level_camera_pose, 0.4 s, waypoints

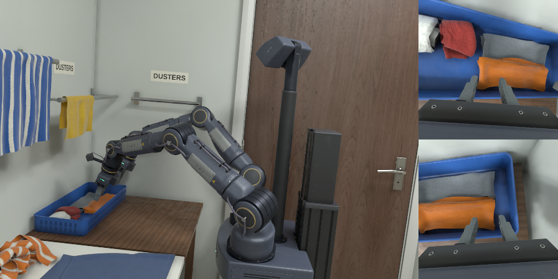R -388 461 1733, -38 93 0, 9 3 100, 42. L -407 463 1522, -36 90 26, 9 -24 97, 42. Base. Camera 552, 1 13 99, 100 -8 0
R403615683462593500509503600042 L398616630464590526509476597042 B500500500

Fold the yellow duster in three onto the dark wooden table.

R404605668441580501479483596045 L401605617451578539498454589042
